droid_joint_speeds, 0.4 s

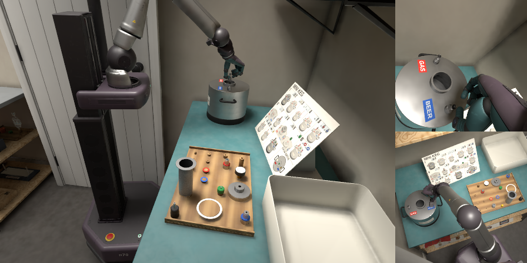R joints -21 26 -18 106 -120 -27 105, 555 125 1027, -1 0 -100, 84 54 -1, 8, tips 17 30 106, 18 64 108, 7 43 74, -10 41 66, -21 39 60. Torso joints 735. Base. Camera 285 -992 1394, 9 85 -51, 100 -8 4

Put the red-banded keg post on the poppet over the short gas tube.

[0.00, 0.00, 0.00, 0.00, 0.00, 0.00, 0.00, 0.88, 0.003, -0.008, 0.013, -0.002, 0.010, 0.015, -0.001, -0.001, 0.013, 0.000, 0.000, 0.000, 0.000, 0.000, 0.000, 0.000, 0.000, 0.000, 0.000]
